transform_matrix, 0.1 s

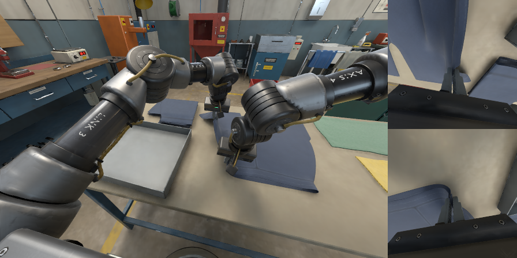R 452 -48 887, 25 10 -96, 1 99 10, 6. L 698 22 910, 35 0 -94, 0 100 0, 5. Base. Head 12 40. Camera 134 17 1293, 75 16 -64, 21 -98 0
right matrix: -0.967 0.009 0.254 0.452 0.034 0.995 0.097 -0.048 -0.252 0.103 -0.962 0.887; gripper: 0.006
left matrix: -0.937 0.002 0.348 0.698 0.001 1.000 -0.004 0.022 -0.348 -0.003 -0.937 0.910; gripper: 0.005
base: 0.000 0.000 0.000
head: 0.208 0.698

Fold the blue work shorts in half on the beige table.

right matrix: -0.959 0.006 0.282 0.453 0.044 0.991 0.129 -0.061 -0.279 0.136 -0.951 0.900
left matrix: -0.931 0.003 0.365 0.699 0.003 1.000 0.001 0.004 -0.365 0.002 -0.931 0.928; gripper: 0.006
head: 0.211 0.698
